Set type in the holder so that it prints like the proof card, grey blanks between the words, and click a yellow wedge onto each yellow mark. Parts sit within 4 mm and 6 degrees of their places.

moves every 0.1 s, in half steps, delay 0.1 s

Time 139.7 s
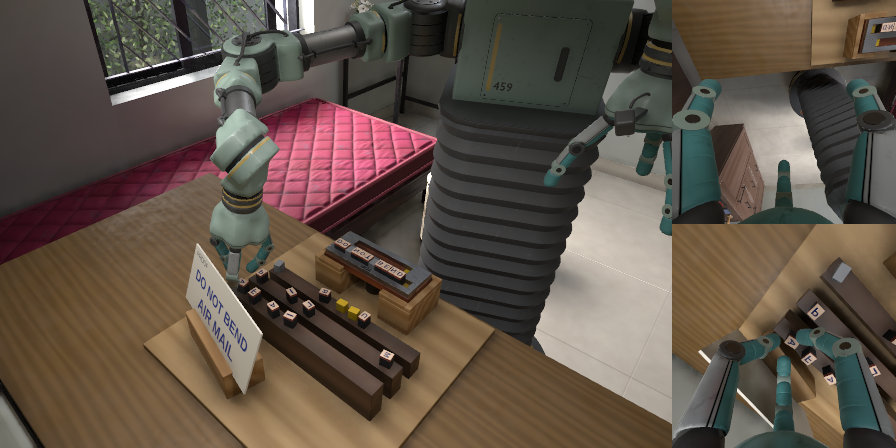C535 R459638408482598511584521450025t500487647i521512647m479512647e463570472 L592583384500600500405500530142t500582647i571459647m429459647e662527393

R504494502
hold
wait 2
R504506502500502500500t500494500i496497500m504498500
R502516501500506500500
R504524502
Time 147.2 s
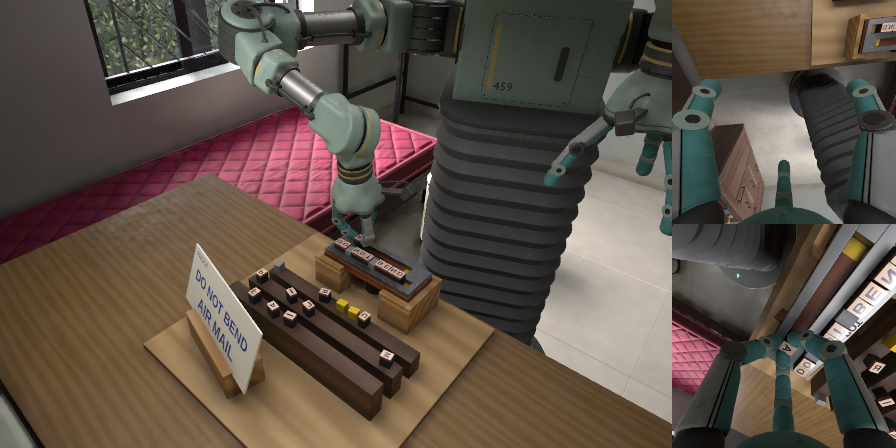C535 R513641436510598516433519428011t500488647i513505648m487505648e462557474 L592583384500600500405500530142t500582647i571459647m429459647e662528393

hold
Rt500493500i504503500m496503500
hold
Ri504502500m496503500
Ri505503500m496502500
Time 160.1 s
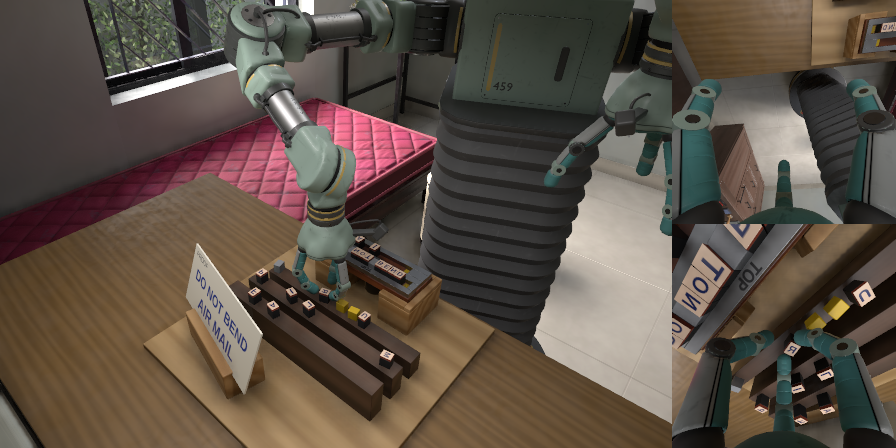C535 R497650410500600500457500410028t500478646i519511647m481511647e467557464 L592583384500600500405500530142t500582647i571459647m429459647e662527393

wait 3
Rt500505502i496497501m504497501
hold
Rt500505501i495497500m504497500
Rt500508499i494497499m506497499
Rt500509498i493497498m507497498
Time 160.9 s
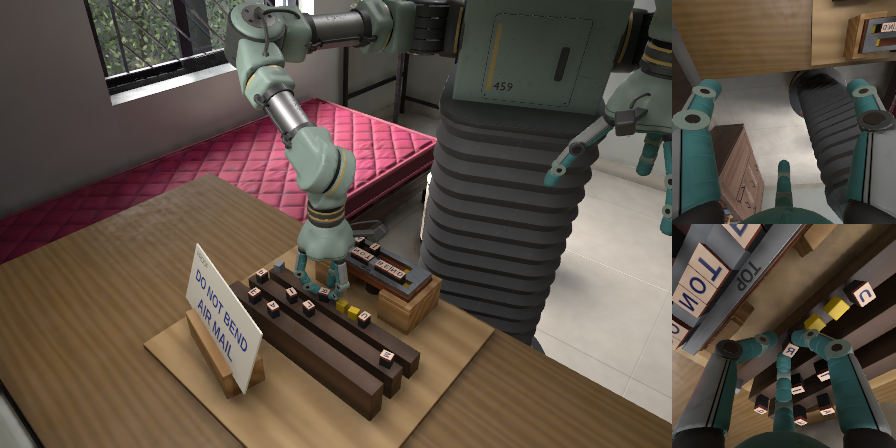C535 R497650410500600500457500410020t500483648i516509648m484509648e467557464 L592583384500600500405500530142t500582647i571459647m429459647e662527393

Rt500507499i493497499m507498499
Ri491498498
hold
Ri492499497
hold
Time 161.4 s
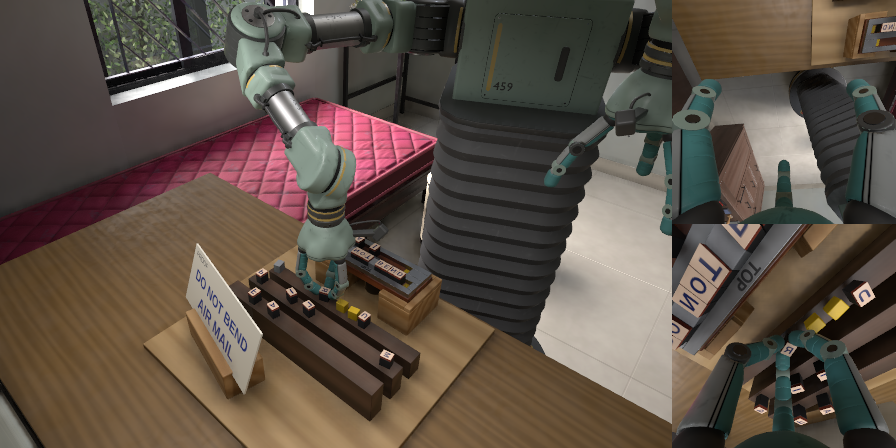C535 R497650410500600500457500410011t500492647i514507649m484507649e467557464 L592583384500600500405500530142t500582647i571459647m429459647e662527393

hold
R501484503
R503468503498506499500
R514448508496528498500e494474513
R524438515495554496500e491472520
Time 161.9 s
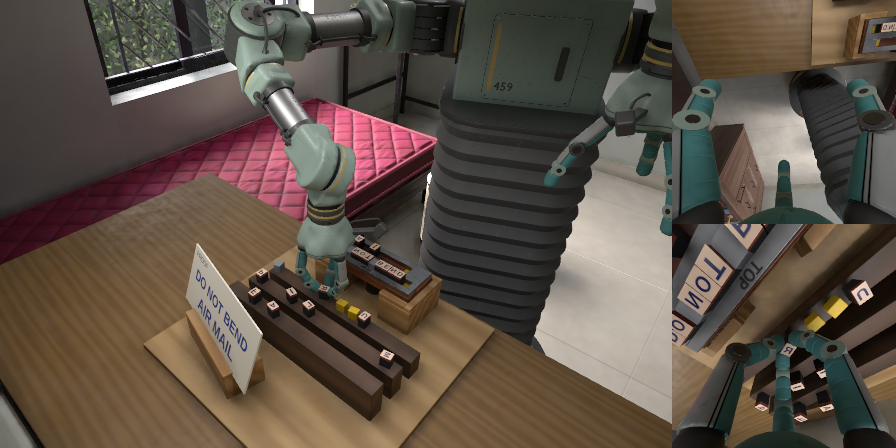C535 R497648410500600500456500410011t500492647i514506648m484507649e466556465 L592583384500600500405500530142t500582647i571459647m429459647e662527393

R536440522494578493500e490478524
R545450528492592492500
R552462531491600492500
R555470534488602493500
R557480535486602496500
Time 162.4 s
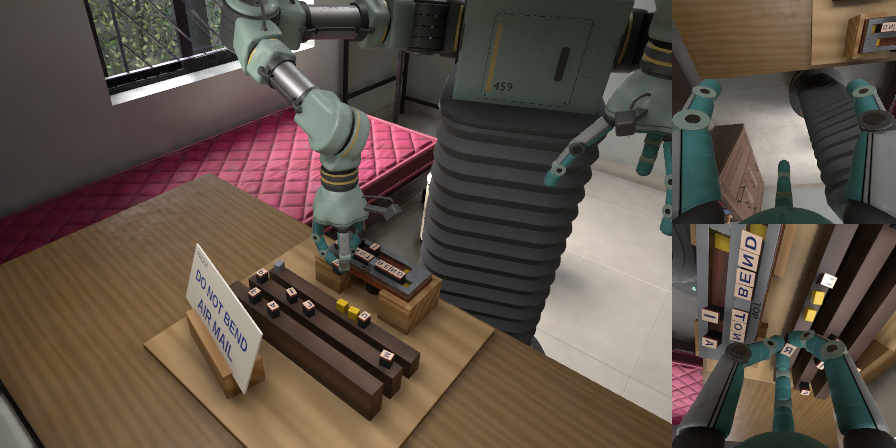C535 R506636415503600493411499454011t500492647i514506648m484507649e463552472 L592583384500600500405500530142t500582647i571459647m429459647e662527393

R557486535487602499500
R560490532487602499500
R558494531487602501500
R555498530488596503500
R549502528489588504500
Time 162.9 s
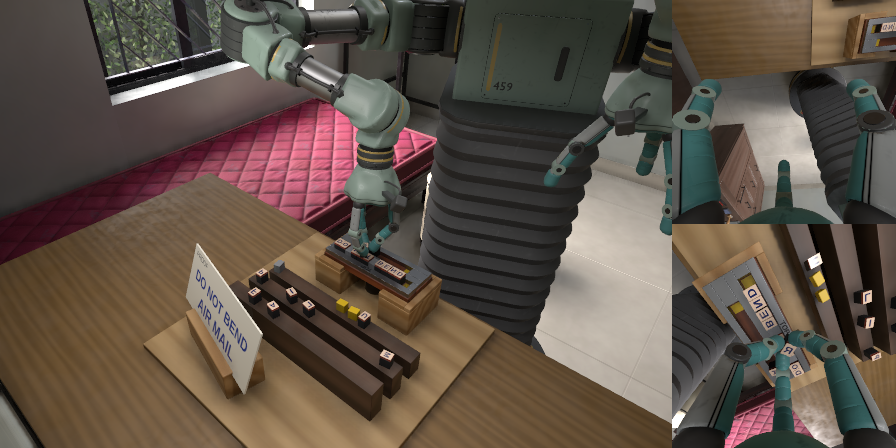C535 R516634421495599484402499522011t500492647i514506648m484507649e464555469 L592583384500600500405500530142t500582647i571459647m429459647e662527393

R539506521492572503500
R529512514494554504500
R516518509497532503500
R508518506
R502512505
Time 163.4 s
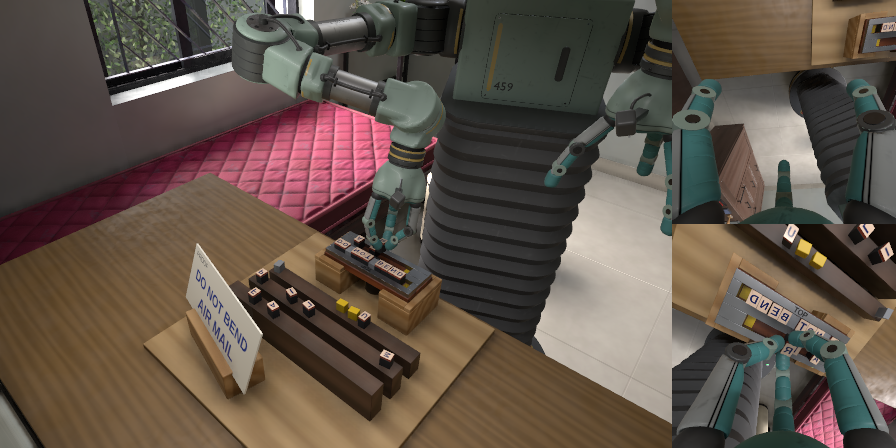C535 R524636425484597483426499567011t500492647i514506648m484507649e470560458 L592583384500600500405500530142t500582647i571459647m429459647e662527393

hold
hold
hold
R497500503503500497500
R492502508506502496500
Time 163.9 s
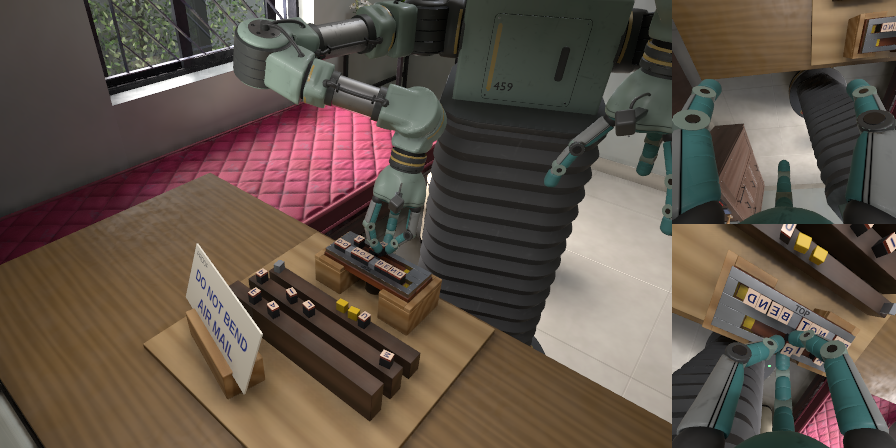C535 R524638425483597483427499568011t500492647i514506648m484507649e471561457 L592583384500600500405500530142t500582647i571459647m429459647e662527393

R486500513
R483500519
R481498520
R481498520
R485496515
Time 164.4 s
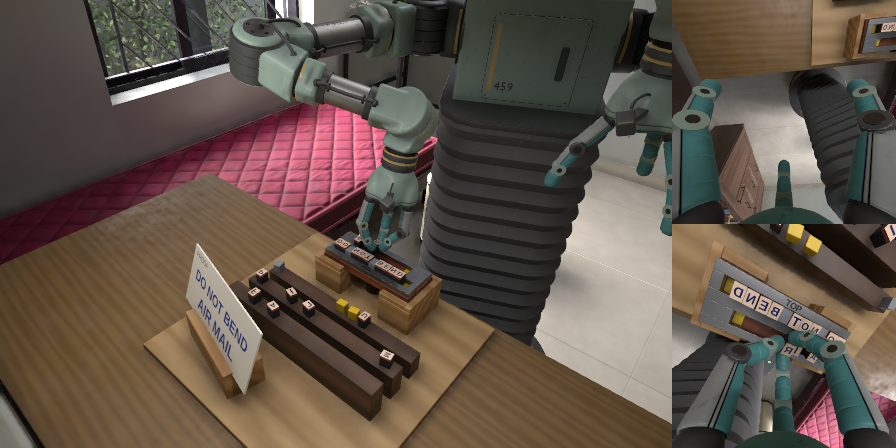C535 R521639428485598486427499569011t500492647i514506648m484507649e468562462 L592583384500600500405500530142t500582647i571459647m429459647e662527393

R491498511
R498502506
R502506505
R506506507
R508502508501500498500
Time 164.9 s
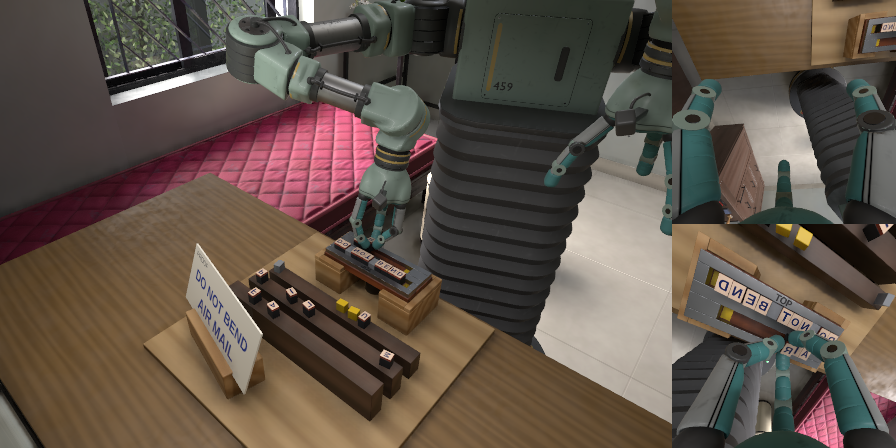C535 R519639430485598486427499569011t500492647i514506648m484507649e466562465 L592583384500600500405500530142t500582647i571459647m429459647e662527393

R507500505507500494500
R502498501514500488500
R496500498520500483500
R495500496521500481500
R497500497512500488500
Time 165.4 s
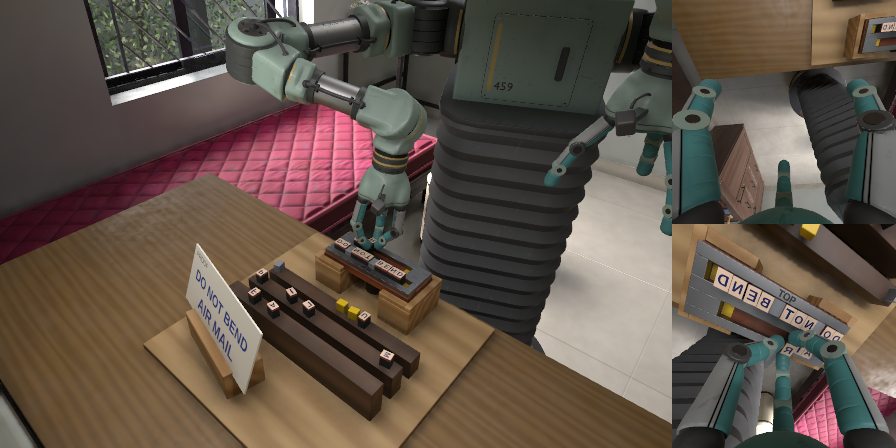C535 R519640430491599493427498569011t500492647i514507648m484507649e465563466 L592583384500600500405500530142t500582647i571459647m429459647e662527393

hold
R501498503497500501500
R501498503
hold
hold
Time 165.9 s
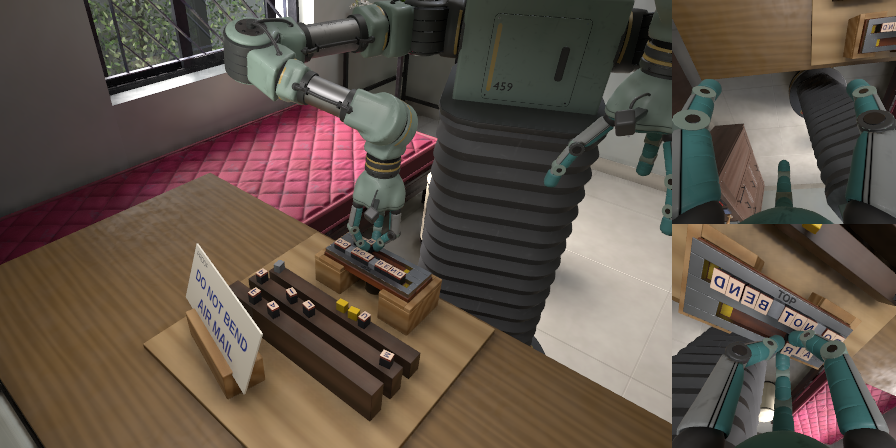C535 R519640430496600497427499568011t500492647i514507648m484507649e464563468 L592583384500600500405500530142t500582647i571459647m429459647e662527393

hold
hold
Rt500495500i505503500m495503500
hold
hold
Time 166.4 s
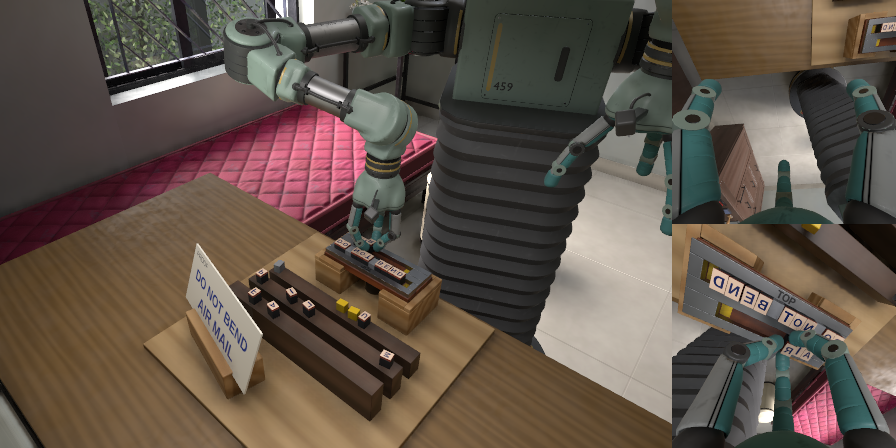C535 R519640430495600497427499568015t500489647i516507648m482508649e464563468 L592583384500600500405500530142t500582647i571459647m429459647e662527393

Rt500498500i506503500m496503500
Ri506503501m499501500
Ri506502502
Ri502500502
Ri499497501
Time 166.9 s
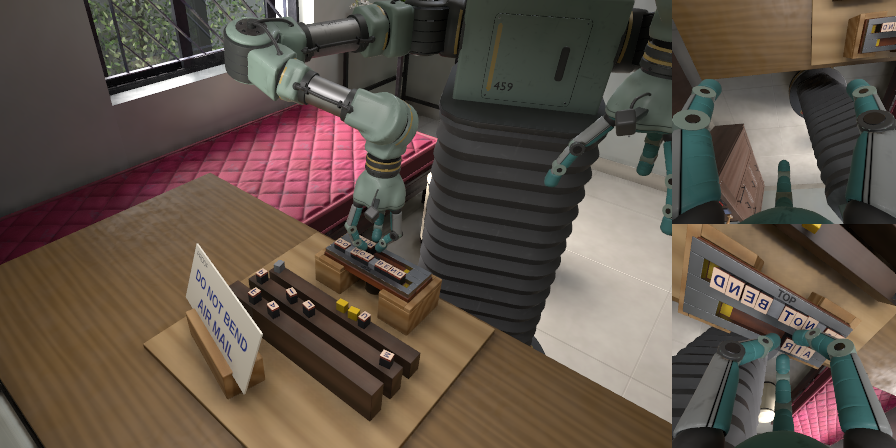C535 R519640430495600497427498568022t500486647i518510648m479511649e464563468 L592583384500600500405500530142t500582647i571459647m429459647e662527393

Ri497495501
hold
hold
Ri501500500
Ri503503500
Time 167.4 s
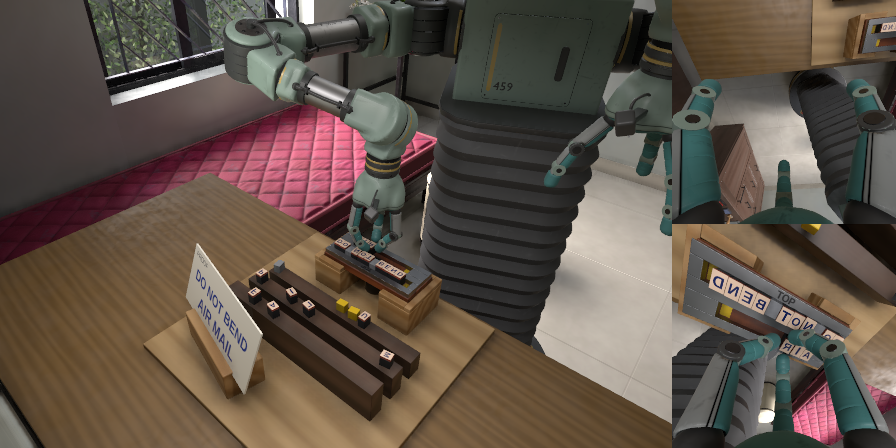C535 R519640430495600497427499568019t500486647i515505649m479510649e464563468 L592583384500600500405500530142t500582647i571459647m429459647e662527393

Ri504503500m496504499
Ri505503501
Ri505501501
Ri505500502m499501499
Ri503499502
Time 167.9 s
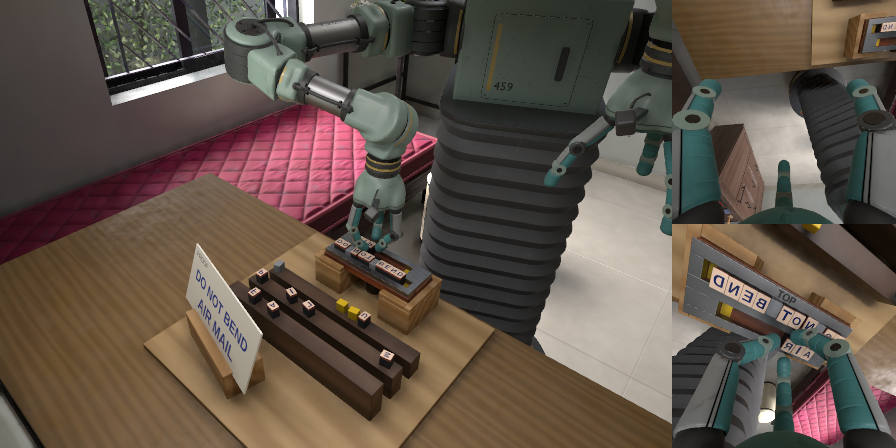C535 R519640430495600497427499568024t500486647i517507648m475514648e464563468 L592583384500600500405500530142t500582647i571459647m429459647e662527393

Ri502497501m500500499
Ri501497501
Ri501497501
hold
Ri503500501
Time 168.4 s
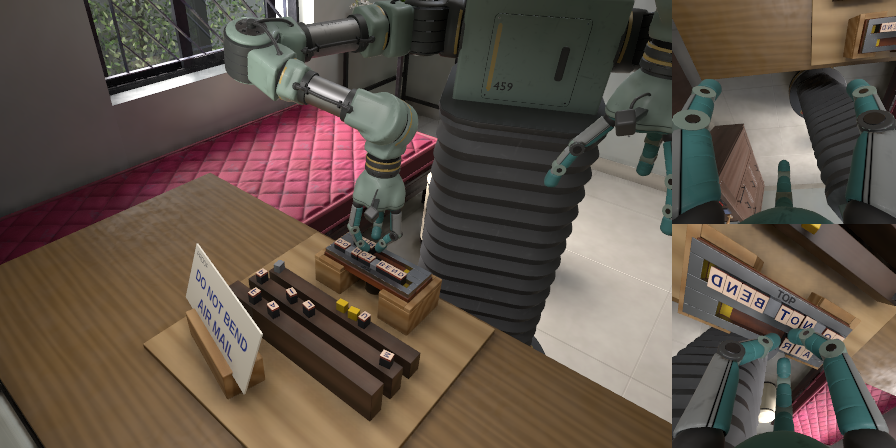C535 R519640430495600497427499568023t500486647i516504649m476514647e464563468 L592583384500600500405500530142t500582647i571459647m429459647e662527393

R502498501i504503500
Ri503504500
Ri503505500
Ri503505500
hold
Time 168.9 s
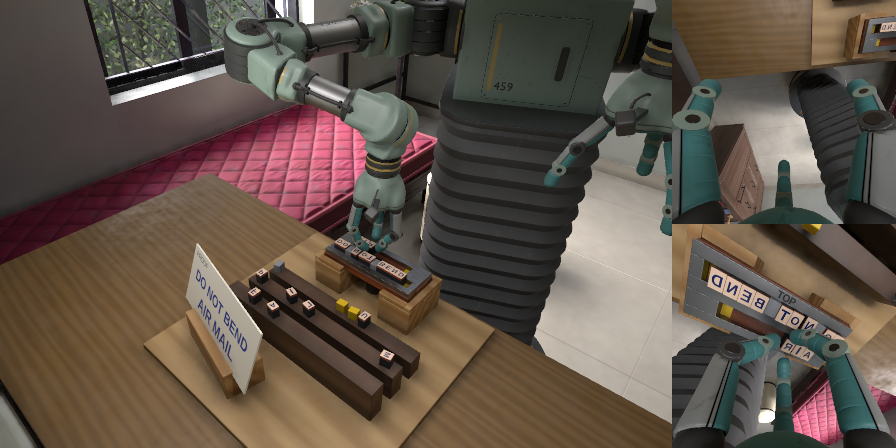C535 R519640430495600497427499568024t500486647i516507648m475514647e464563468 L592583384500600500405500530142t500582647i571459647m429459647e662527393

Ri504502501
Ri504499502
R499500502i501494501
Ri500491500
Ri500490500
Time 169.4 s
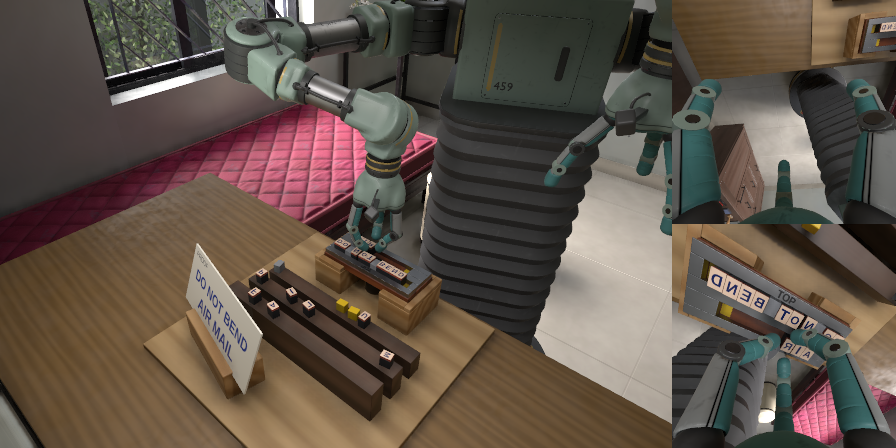C535 R519640430495600497427498568023t500486647i516506649m475514647e464563468 L592583384500600500405500530142t500582647i571459647m429459647e662527393

Ri501494501
R502498501i502501502
Ri504508502
Ri500510500
R498488499i500510500
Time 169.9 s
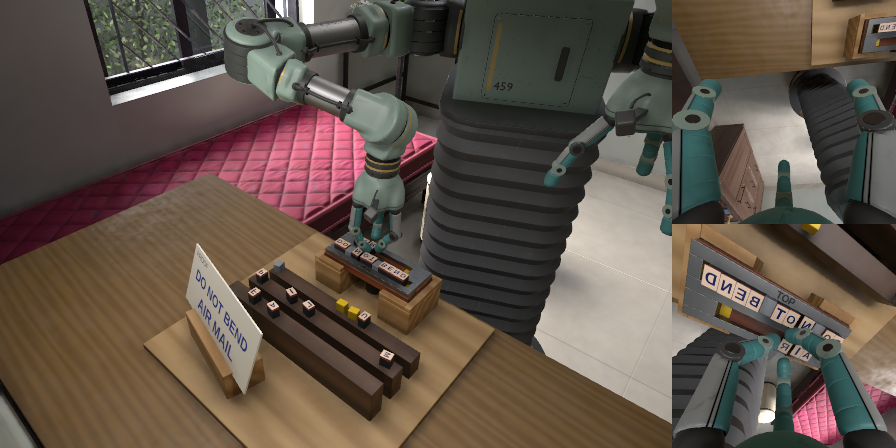C535 R519640430495600497427499568022t500486647i515503649m475514647e464563468 L592583384500600500405500530142t500582647i571459647m429459647e662527393

R494476498500498500500i501509500
R477472497500474500500i503503500
R459478500501442498500i504499499
R434488502503412499500i503498499
R418494504503394499500i501499499e474466565
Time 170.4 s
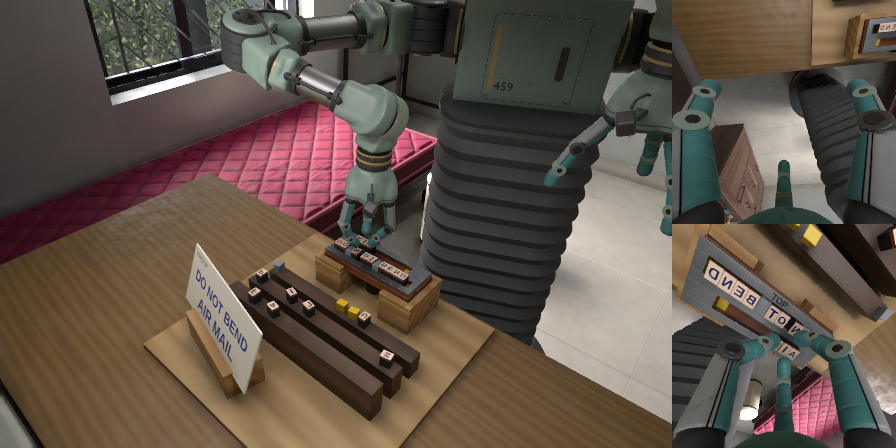C535 R514637429496600497414499552025t500486647i517510648m475514647e463560471 L592583384500600500405500530142t500582647i571459647m429459647e662527393

R409498505503388499500i500500499
R405500503503388499500i500500499
R405504503504388500500
R406508501504388500500
R410510501504390502500
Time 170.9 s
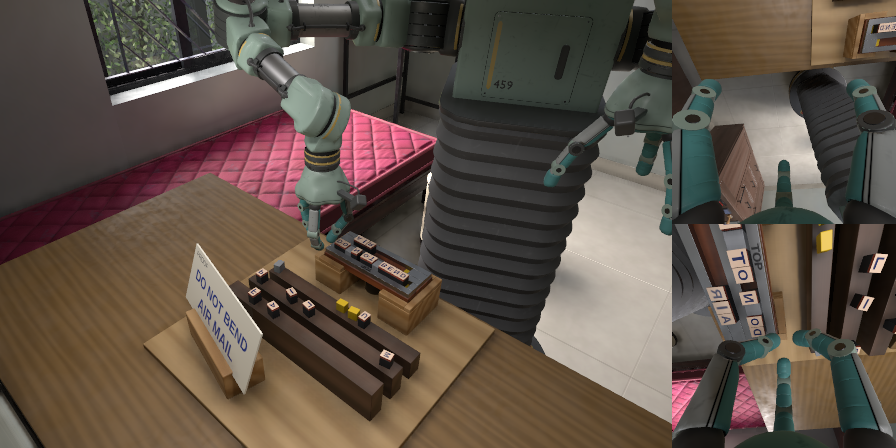C535 R493637430500600498404499471025t500486647i518510647m475514647e458554486 L592583384500600500405500530142t500582647i571459647m429459647e662527393

R416514503502396501500
R429518502501410503500e496514514
R444526504501428503500
R464528502501450503500
R482526501500472500500
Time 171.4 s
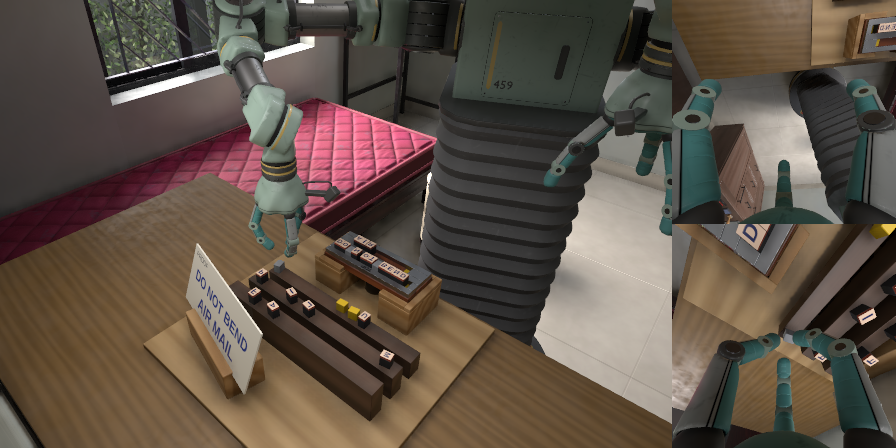C535 R476642430500600500445500417025t500486647i518510647m475514647e456555492 L592583384500600500405500530142t500582647i571459647m429459647e662527393

R496518500
hold
R504500502
hold
hold
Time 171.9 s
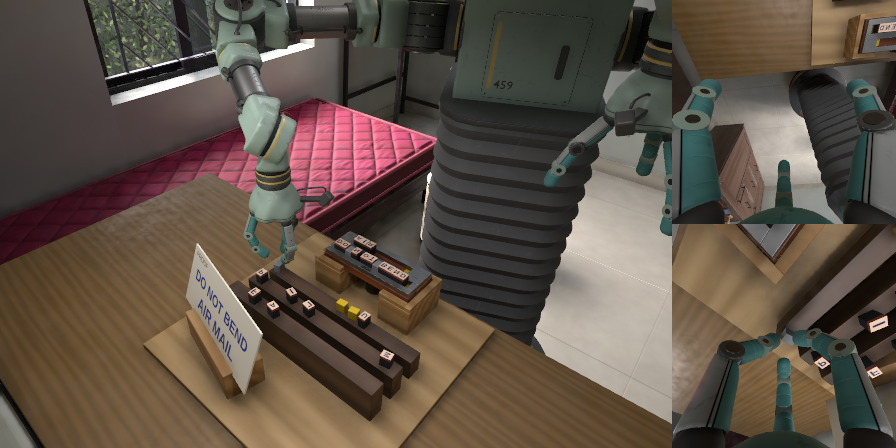C535 R474646430501600500452500412025t500486647i518510647m475514647e456557492 L592583384500600500405500530142t500582647i571459647m429459647e662527393

hold
hold
R504496502
hold
hold
Rm506497500
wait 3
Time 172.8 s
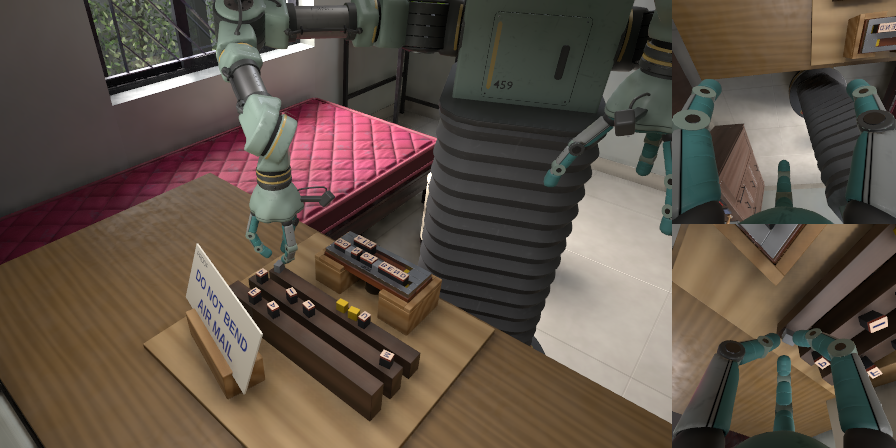C535 R475646430500600500452500412022t500486647i518510647m480512647e456557492 L592583384500600500405500530142t500582647i571459647m429459647e662527393

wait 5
R502506501
R502514501
R502520501
R504520502
R504516502499500502500
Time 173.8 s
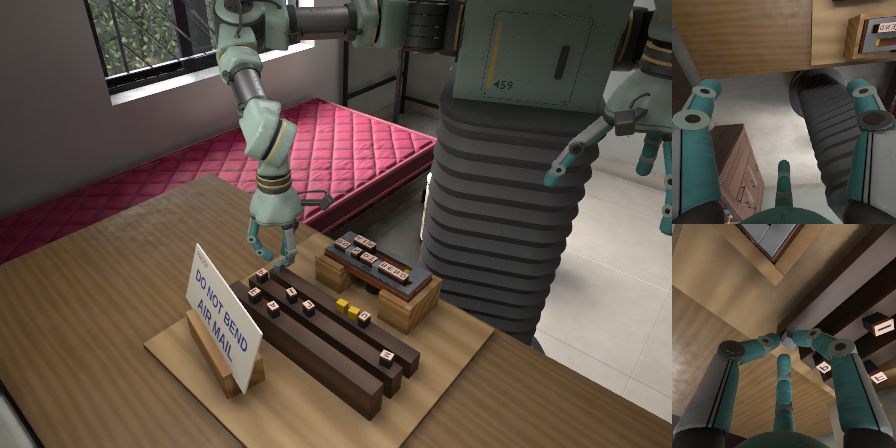C535 R475648430500600500452500412021t500486647i518510647m481511647e456558491 L592583384500600500405500530142t500582647i571459647m429459647e662527393

R504512502
hold
hold
hold
Rt500502500i495498501m504497501
hold
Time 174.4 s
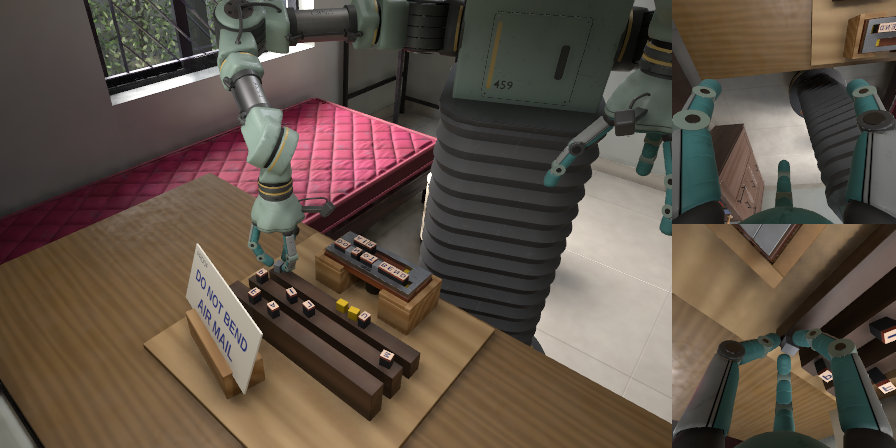C535 R475651430500600500452500413021t500486647i518510647m481511647e456559490 L592583384500600500405500530142t500582647i571459647m429459647e662527393

Ri495497500m505497500
Ri493496498m507496499
Ri493495497m507496498
Ri492496497m508497498
Rm508498497
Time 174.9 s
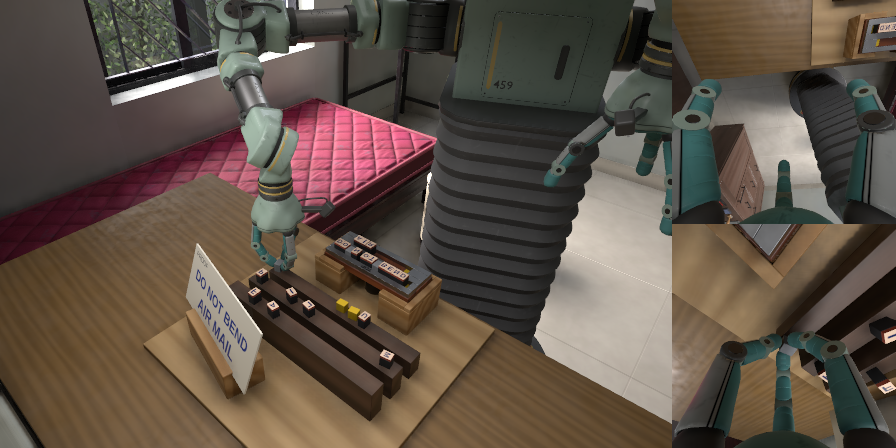C535 R475651430500600500452500412011t500488647i512506647m486506648e456559490 L592583384500600500405500530142t500582647i571459647m429459647e662527393

Ri492499497
hold
hold
R504482502
R508464501
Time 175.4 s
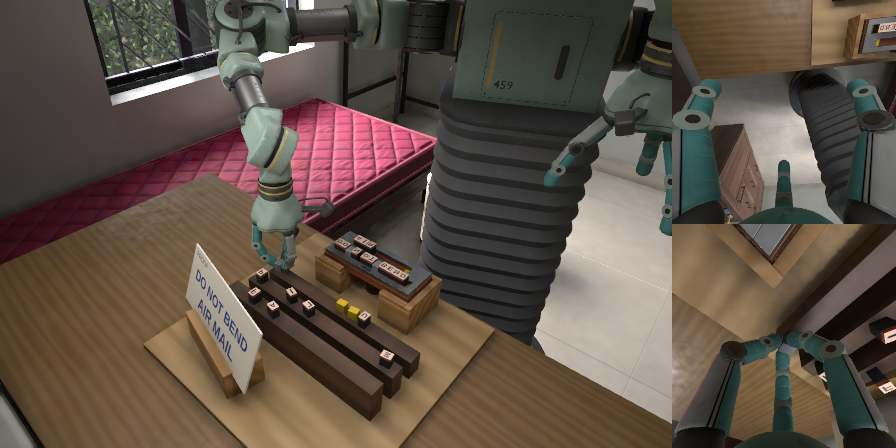C535 R475651430500600500452500413010t500488647i512505647m487506648e456559490 L592583384500600500405500530142t500582647i571459647m429459647e662527393

R535440500497506503500
R569428497491512507500
R607434494485518509500
R631448493485520511500
R645464490484520513500
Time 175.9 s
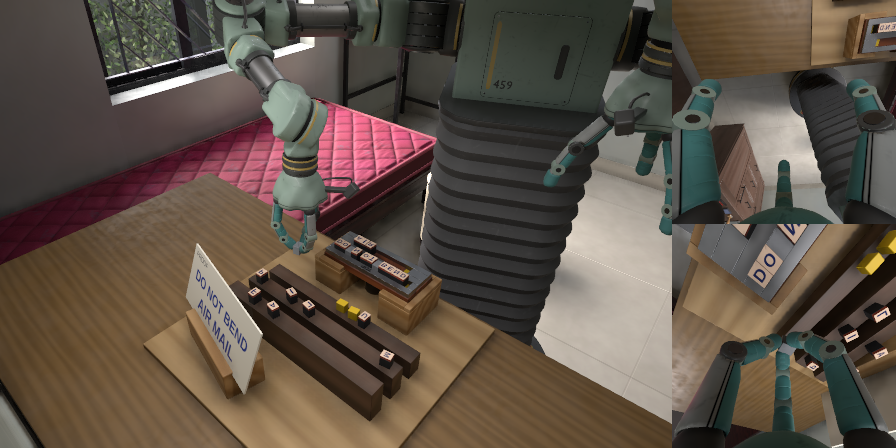C535 R487639429496600494445492417010t500488647i512505647m487506648e457555490 L592583384500600500405500530142t500582647i571459647m429459647e662527393

R648476489484522513500
R644488490484522513500
R631496493485520511500
R609506494487516510500
R584512497489512506500
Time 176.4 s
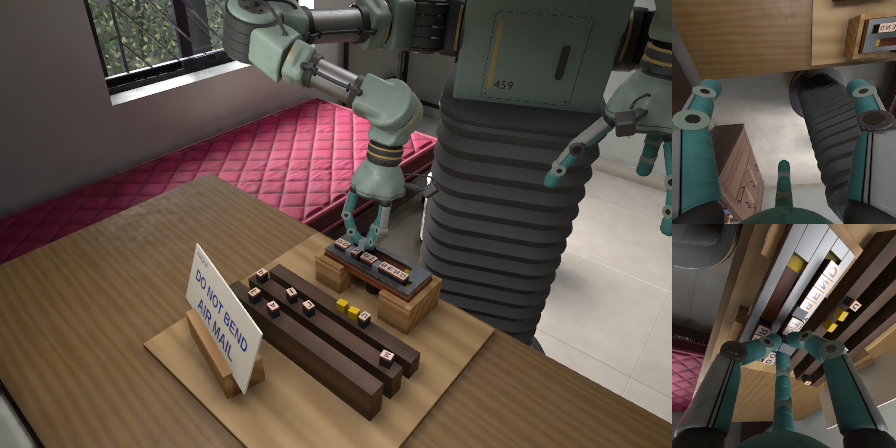C535 R518635426484597483435477428010t500488647i512505647m487506648e466554466 L592583384500600500405500530142t500582647i571459647m429459647e662527393

R551518498494508504500
R523520501
hold
R499506502
hold
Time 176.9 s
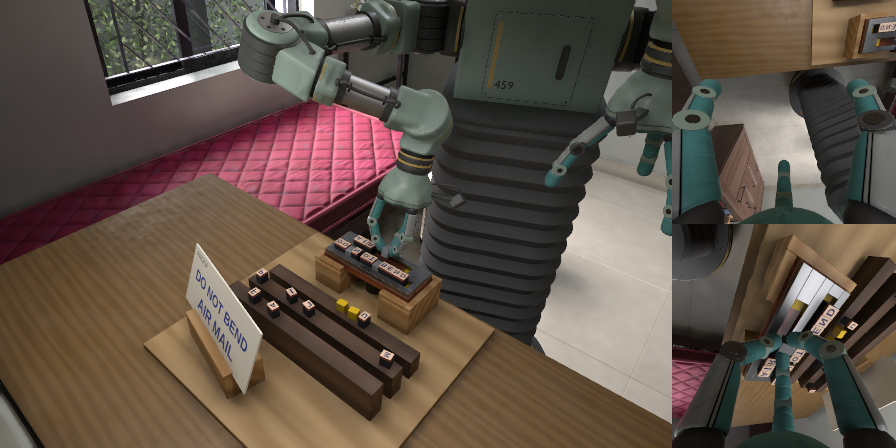C535 R526639425481596481432473432010t500488647i512505647m487506648e474557453 L592583384500600500405500530142t500582647i571459647m429459647e662527393

hold
hold
R501504503500502500500
R503510503
R506510507499502502500
R507504509500502500500
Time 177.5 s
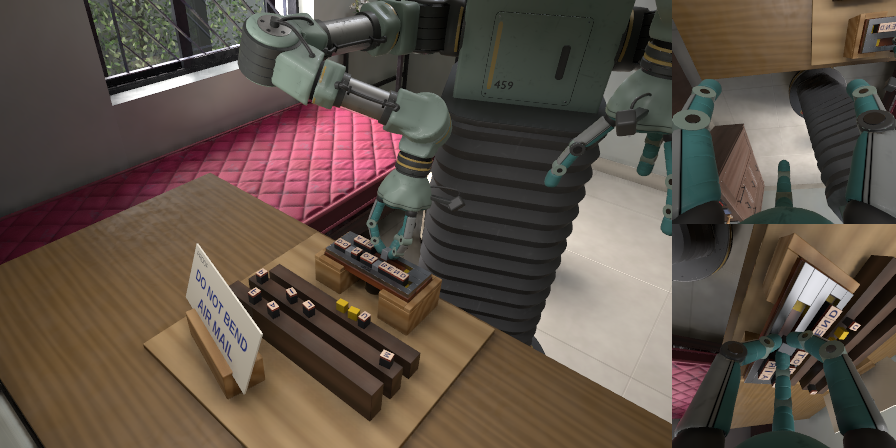C535 R526641425481596481432473432010t500488647i512505647m487506648e474558453 L592583384500600500405500530142t500582647i571459647m429459647e662527393

R506500507507500494500
R501498503514500487500
R497498497524500480500
R493498495528500475500
R495500496522500479500
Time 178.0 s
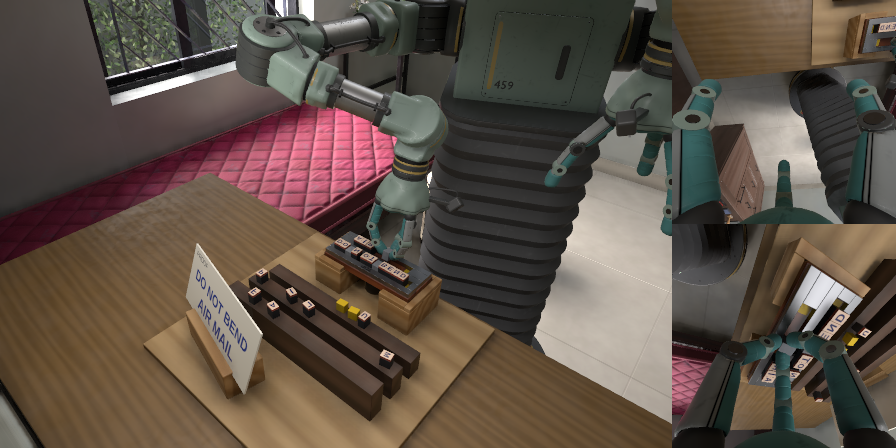C535 R526641426488599491430485430010t500488647i512505647m487506648e472560455 L592583384500600500405500530142t500582647i571459647m429459647e662527393

R497502497513500486500
R499502497
R500500500
hold
hold
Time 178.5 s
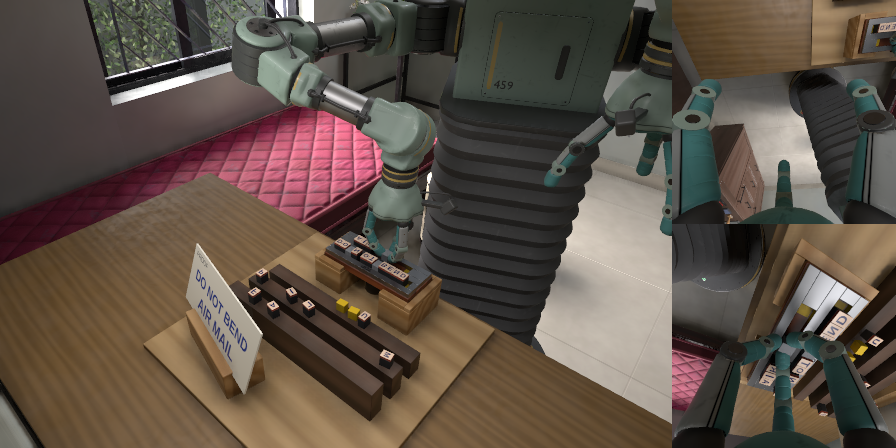C535 R526642425497600499429497430010t500488647i512505647m487506648e470561459 L592583384500600500405500530142t500582647i571459647m429459647e662527393

Rt500493500i504503500m496503500
hold
Ri504503500m496503500
Ri504503500m495503500
Ri505503500m497502500
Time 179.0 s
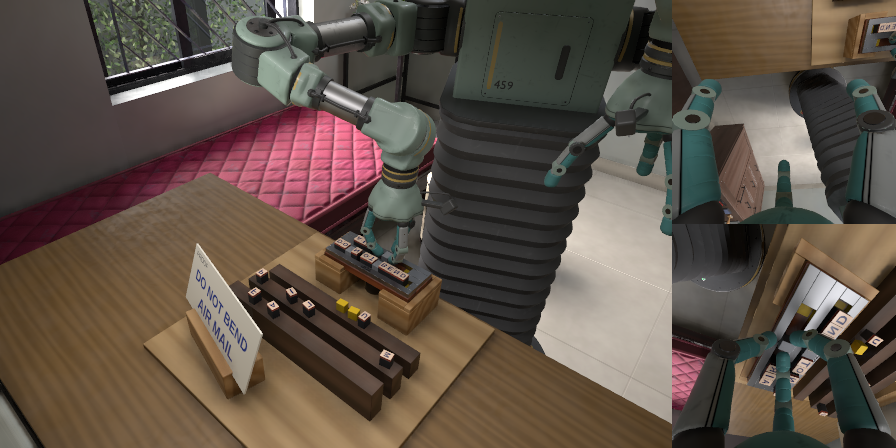C535 R526642425497600499429497430021t500481647i516508647m483509648e470561459 L592583384500600500405500530142t500582647i571459647m429459647e662527393

Ri503503500m498502499
hold
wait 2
R502484501
R501470492
R498466458500494500500
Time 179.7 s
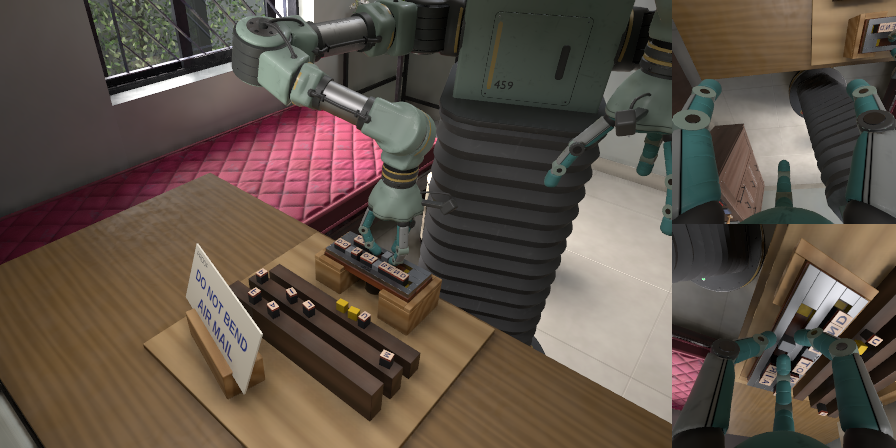C535 R526642425496600499429497430026t500481647i519511647m480511647e470560459 L592583384500600500405500530142t500582647i571459647m429459647e662527393

R494472417503488499500
R492482381501484498500
R491488363501484498500
R489496358501484498500
R489498358501484498500
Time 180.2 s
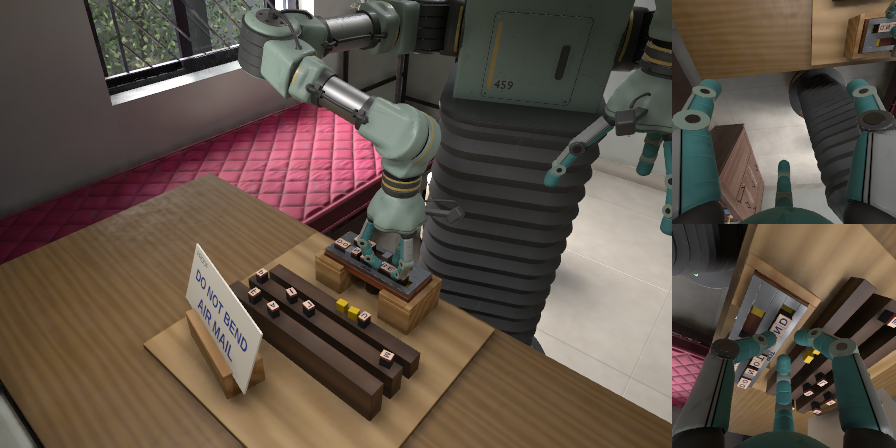C535 R524637407498600500435498424026t500481647i519511647m480511647e475556451 L592583384500600500405500530142t500582647i571459647m429459647e662527393

R489502367499486497500
R491504379499486497500
R492510401499488497500
R494514423498490499500
R495518455
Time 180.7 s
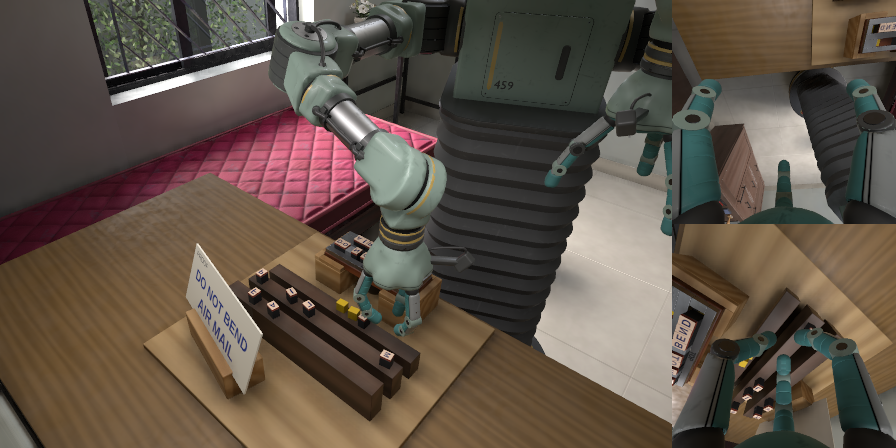C535 R522638378500600501444501417026t500481647i519511647m480511647e490558437 L592583384500600500405500530142t500582647i571459647m429459647e662527393

R498518480
R499512497
hold
hold
hold
